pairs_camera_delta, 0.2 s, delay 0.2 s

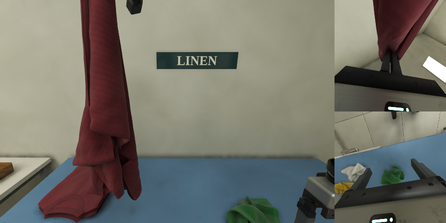R 315 242 289, 0 97 26, -100 0 0, 110. L -155 -342 326, -72 -46 52, -65 19 -73, 5. Base. Head 0 15. Camera 1410, 0 -97 -26

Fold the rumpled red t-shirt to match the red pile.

R: position x=+0 y=+0 z=+0 | L: position x=+0 y=+0 z=+0 rotation rx=+0.1 ry=+0.0 rz=+0.0 grip=-2 | base forward=+0 left=+0 turn_left=+0.0 | head pan=+12.2 tilt=+1.9
